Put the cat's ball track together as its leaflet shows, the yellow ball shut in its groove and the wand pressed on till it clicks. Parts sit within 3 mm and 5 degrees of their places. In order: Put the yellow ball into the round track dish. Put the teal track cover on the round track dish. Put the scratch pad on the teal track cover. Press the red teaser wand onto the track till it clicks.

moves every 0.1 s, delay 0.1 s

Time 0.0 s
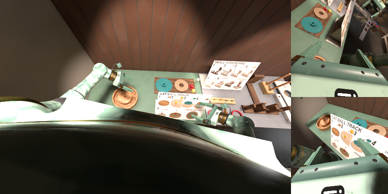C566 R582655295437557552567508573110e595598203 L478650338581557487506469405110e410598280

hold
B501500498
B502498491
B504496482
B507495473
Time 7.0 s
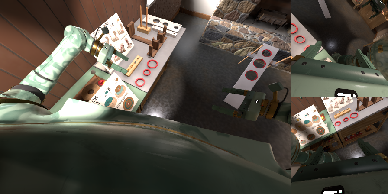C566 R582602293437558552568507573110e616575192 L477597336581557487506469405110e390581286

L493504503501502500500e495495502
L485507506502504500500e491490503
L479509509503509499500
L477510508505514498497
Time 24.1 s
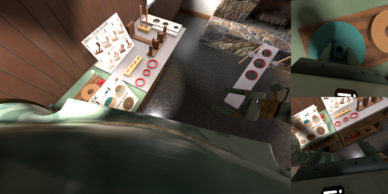C566 R582601293437558552568507573110e616575192 L365678298475586544586500551047e369559265

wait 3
L499493498
L498487493
L496483481500498500500
L493481468500496500500
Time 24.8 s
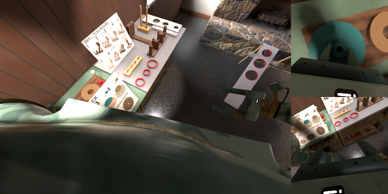C566 R582602293437558552568507573110e616574192 L364674293474586543585500552047e367554265

L491481458500493500500
L491483453500490500500
L492484451500486500500
L491485450500484500500
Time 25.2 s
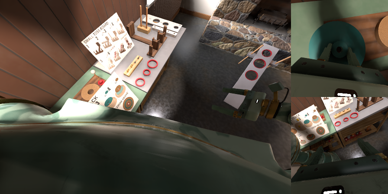C566 R582601293437558552568507573110e616575192 L360666274468587538577500564047e365547264

L492487449500483500500
L493487449500483501500
L494487448500483501500
L494488448500482500500
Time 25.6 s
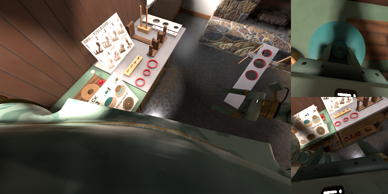C566 R582601293437558552568507573110e616575192 L357660252459586529558500582047e364546261

L495489448500482500500
L496490447500483500500
L497491447500483501500
L497491446500482501500
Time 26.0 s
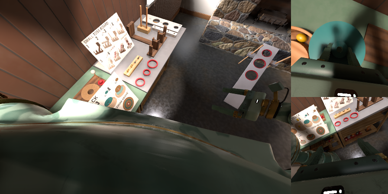C566 R582601293437558552568507573110e616575192 L355655229452586517534500594047e364548257

L498491447500482500500
L499492447500483500500
L500494446500484500500
L500495446500485500500
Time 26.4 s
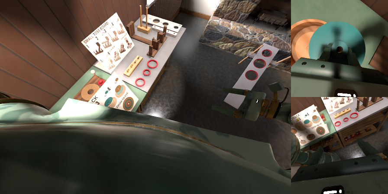C566 R582601293437558552568507573110e616575192 L354652206449586505509499600047e365551249

L501498450499489500500
L502501455499493500500
L501505470499496500500
L500507484
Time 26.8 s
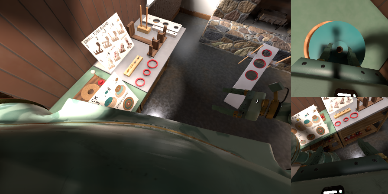C566 R582601293437558552568507573110e616575192 L355653188449586498497500600047e367555239

L500506494
hold
hold
hold
hold
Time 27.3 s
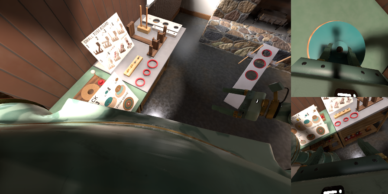C566 R582601293437558552568507573110e616575192 L355655186449586498496501600047e367557238

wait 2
L500500501
L500502501
L500504501
L501505501
L501505500
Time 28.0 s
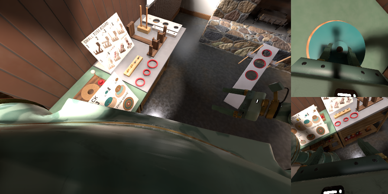C566 R582601293437558552568507573110e616575192 L355656186449586498496501600047e368558237

L500504500
L500504500
L500505500
L500505500
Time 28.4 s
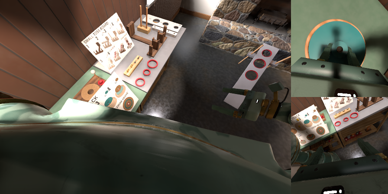C566 R582601293437558552568507573110e616575192 L355658186449586498496501600047e368559236

L500504500
L500504500
L500505500
L500505500
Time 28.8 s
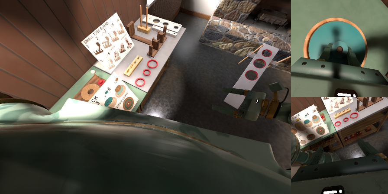C566 R582601293437558552568507573110e616575192 L355660186449586498496501600047e369560236

L500505500
L500505500
L501504500
L500504500
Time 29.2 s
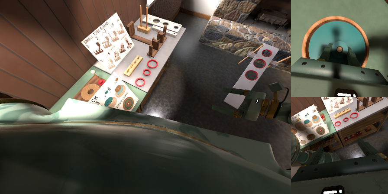C566 R582601293437558552568507573110e616575192 L355663186449586498497501600047e370562235

L500505500
L500505500
L500504500
L500504500
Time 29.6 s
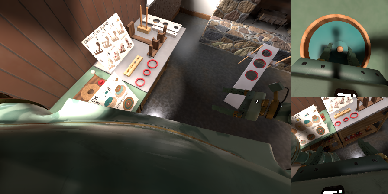C566 R582601293437558552568507573110e616575192 L355665186449586498496500600047e371563234

L500505500
L500505500
L500505500
L500499500
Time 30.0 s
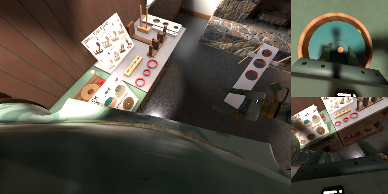C566 R582602293437558552568507573110e616574192 L354667186449586498497501600047e371564233

hold
hold
hold
hold
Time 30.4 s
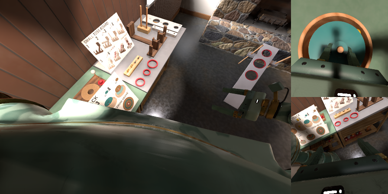C566 R582601293437558552568507573110e616575192 L355667186449586498497501600047e371564234

hold
L500500501500500500515
hold
hold
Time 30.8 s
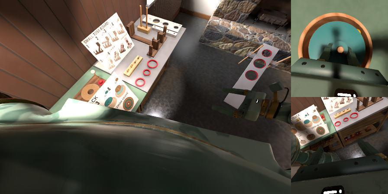C566 R582601293437558552568507573110e616575192 L355667186449586498497501600062e371564234

hold
L500498500
L500490500
L500481503
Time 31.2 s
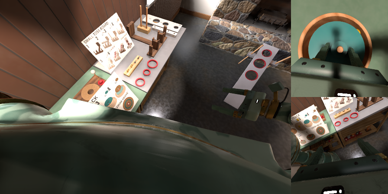C566 R582601293437558552568507573110e616575192 L355665187449586498496501600062e371563234

L499473513500502500500
L498470526501505500500
L498476540501510500500
L498484549500514500500
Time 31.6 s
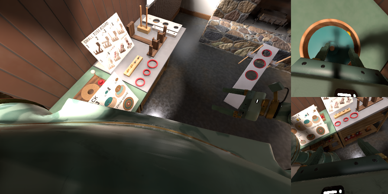C566 R582602293437558552568507573110e616575192 L354654197449586502504500600062e366554243

L498491554500517500500
L500496556501518500500
L502499555501518500500
L503501555500518501503
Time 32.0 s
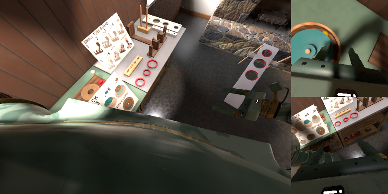C566 R582602293437558552568507573110e616575192 L354651220451586515529500596062e364547254

L504502556500518500500
L505503556501518500500
L506504556501517500500
L507505555500517500500
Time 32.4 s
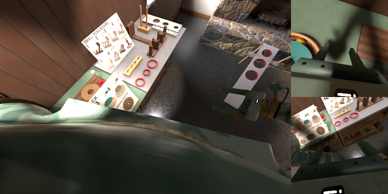C566 R582601293437558552568507573110e616575192 L356653244456586527553500585065e364543262

L508505555500516500500
L509505554500515500500
L510505554500515500500
L511505554501515500500
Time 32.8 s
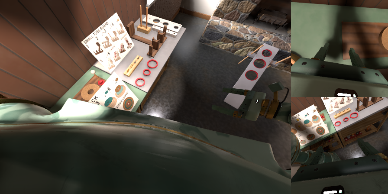C566 R582601293437558552568507573110e616575192 L360655268464586537572500570065e364539267

L511505553501514500500
L512506553500514499500
L513506553500513499500
L514506552500512500500
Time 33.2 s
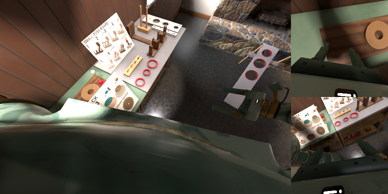C566 R582601293437558552568507573110e616575192 L365658291473586544585500553065e365540268

L514505552500511500500
L514505551500509500500
L515506551500507500500
L515507550500505500500
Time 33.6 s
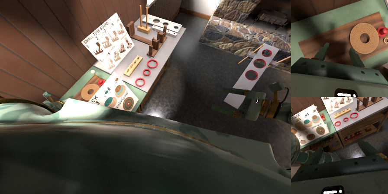C566 R582601293437558552568507573110e616574192 L372661314479586547591500541065e366546268

L515508548500503500500
L514509542500502500500
L509510529
L505509516500501500500
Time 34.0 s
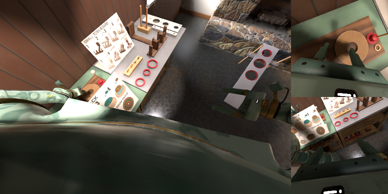C566 R582602293437558552568507573110e616574192 L377665332481586548592500538065e369557270

L502505506
L500501501
hold
hold
hold
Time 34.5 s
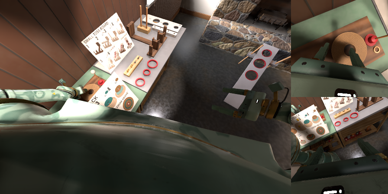C566 R582602293437558552568507573110e616575192 L378667333481586548593500538065e370559271

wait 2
L499505501
L499510502
L499516503500500499500
L498520503
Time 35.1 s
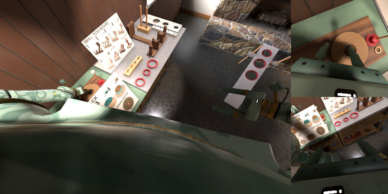C566 R582601293437558552568507573110e616575192 L378670334481586548593499538065e372563271

L498518502
L499513501
L500507500
hold
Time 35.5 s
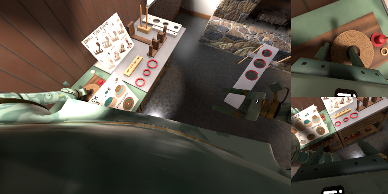C566 R582601293437558552568507573110e616574192 L377677335482586548593499538065e374569271

hold
L500499500499500500460
L500499500499500500460
L500500500500500500460
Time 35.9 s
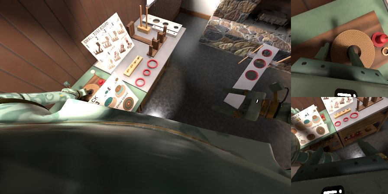C566 R582602293437558552568507573110e616574192 L377677335482586547593499538048e374568271

L500500500500500500490
L500500500500500500490
L500500500500500500490
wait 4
L499494498
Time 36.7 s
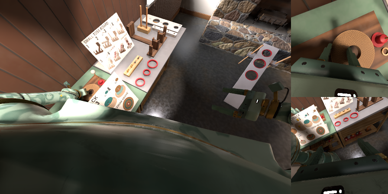C566 R582601293437558552568507573110e616575192 L377677335482586548593499538047e374568271

L497487493
L493483480
L490482467500499500500
L488482458500497500500
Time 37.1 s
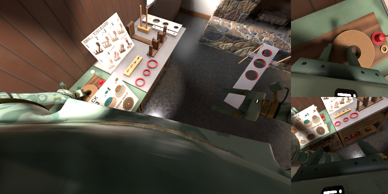C566 R582602293437558552568507573110e616575192 L374670327481586547592499538047e369559268

L487483454500496500500
L487485451501495500500
L487487450500494500500
L487488450500492500500
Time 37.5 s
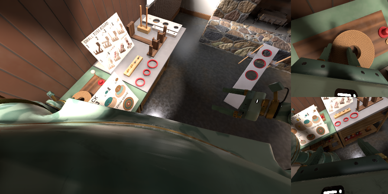C566 R582602293437558552568507573110e616575192 L369664306477586546589499545047e365547266

L487489449500490500500
L488490448500489500500
L488490446500488500500
L489490446500487500500
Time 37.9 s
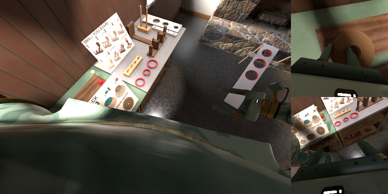C566 R582602293437558552568507573110e616575192 L363659284471586542581499559047e364540267

L489491446500487500500
L490492446500487501500
L491493446500487501500
L492493445500487500500
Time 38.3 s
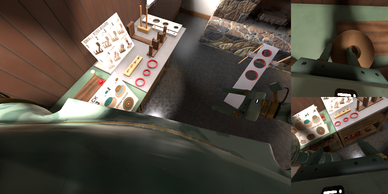C566 R582601293437558552568507573110e616575192 L359655260463586535567499574047e364540265

L493493445500487500500
L493493446500486500500
L493494445500485500500
L494494445500485501500
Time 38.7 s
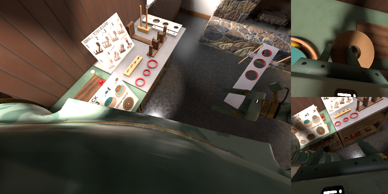C566 R582601293437558552568507573110e616575192 L356652237456586527550499586047e363543258

L495495445500486501500e501512482
L496495444500485500500
L497496445500485500500
L498496444499484500500e503513480
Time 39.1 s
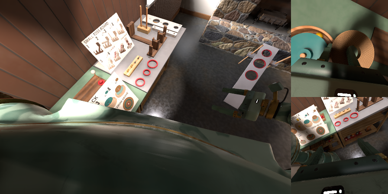C566 R582602293437558552568507573110e616575192 L354650213451586517530499595047e364549250

L498497444499484500500
L499499445500486500500
L500499445500488501500e508516474
L501502448499490501500
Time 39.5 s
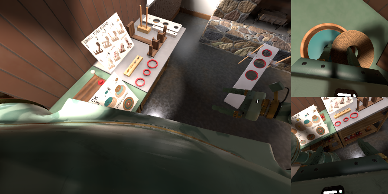C566 R582601293437558552568507573110e616574192 L353649189449586506509499600047e367555239

L502504454499493500500
L502506468
L501508483500499500500
L501506494
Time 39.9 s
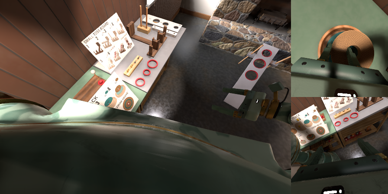C566 R582601293437558552568507573110e616575192 L354652174448586502503499600047e370560229

L500502499
hold
hold
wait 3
L500501500
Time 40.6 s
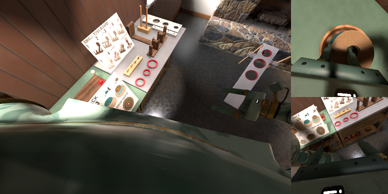C566 R582601293437558552568507573110e616575192 L354652174448586502503499600047e371560229

L500503500500500501500
L500504500
L500505500
L500505500
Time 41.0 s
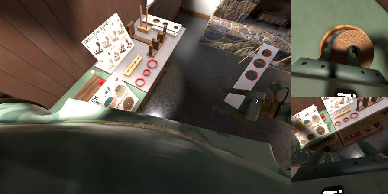C566 R582601293437558552568507573110e616575192 L354654174448585502503499600047e371561228

L501505500
L501505500
L500505500500500501500
L499505501
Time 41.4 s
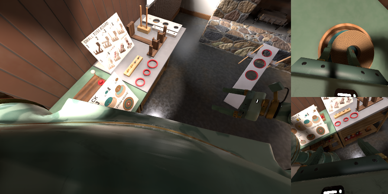C566 R582601293437558552568507573110e616575192 L354657174447585502503499600047e372563227

L500505500
L500505500
L500505500
L500505500
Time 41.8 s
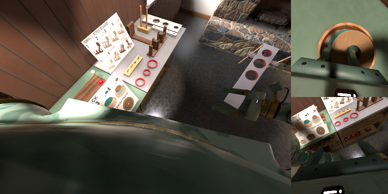C566 R582601293437558552568507573110e616575192 L354659174447585502503499600047e373564227

L501505500
L500505500
L500505500
L500505500
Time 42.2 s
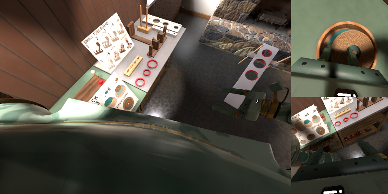C566 R582601293437558552568507573110e616575192 L354661174447585502503499600047e374566226

L500504500
L500500500
hold
hold
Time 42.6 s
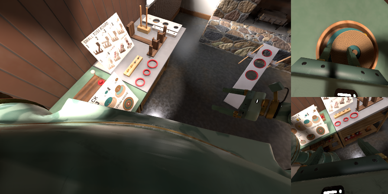C566 R582602293437558552568507573110e616575192 L354662174447585502503499600047e374566226

hold
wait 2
L500500500500500500510
L500500500500500500507
hold
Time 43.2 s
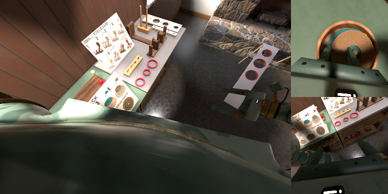C566 R582601293437558552568507573110e616574192 L354662174447585502503499600057e374566226

hold
L500499500
L500493501
L500486502
